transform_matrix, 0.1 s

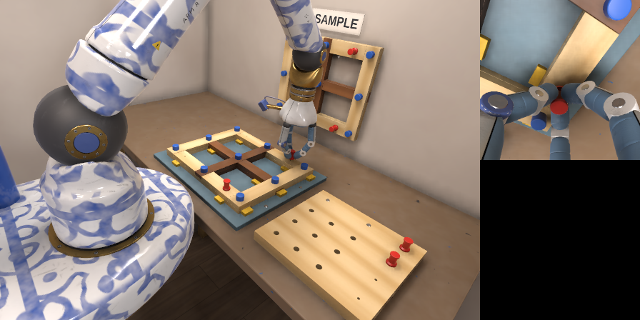R 537 -4 907, 0 0 -100, 100 -1 0, 7, tips 0 -11 146, 9 5 146, -11 7 146. Base. Camera -27 -411 1276, 59 63 -51, 75 -65 6
matrix: 0.006 1.000 -0.005 0.537 1.000 -0.006 0.003 -0.004 0.003 -0.005 -1.000 0.907; gripper: 0.007; thumb: 0.000 -0.011 0.146; index: 0.009 0.005 0.146; middle: -0.011 0.007 0.146
base: 0.000 0.000 0.000

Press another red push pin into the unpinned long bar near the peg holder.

matrix: 0.006 1.000 -0.005 0.537 1.000 -0.006 0.003 -0.004 0.003 -0.005 -1.000 0.902; gripper: 0.000; thumb: 0.000 -0.001 0.141; index: -0.002 -0.002 0.139; middle: 0.001 -0.001 0.139
